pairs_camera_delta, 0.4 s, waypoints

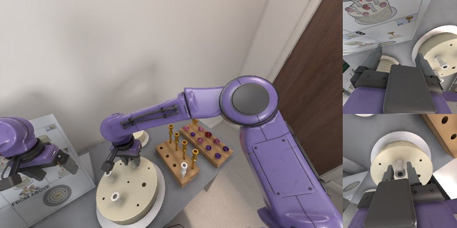R -163 200 479, 0 77 63, 100 3 -4, 38. L -405 209 408, 0 77 63, 98 -13 17, 94. Base. Camera 591, 0 -77 -63

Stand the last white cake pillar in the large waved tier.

R: position x=+6 y=-38 z=-32 rotation rx=+0.0 ry=-0.1 rz=+0.2 | L: position x=+0 y=+0 z=+0 | base forward=+0 left=+0 turn_left=+0.0
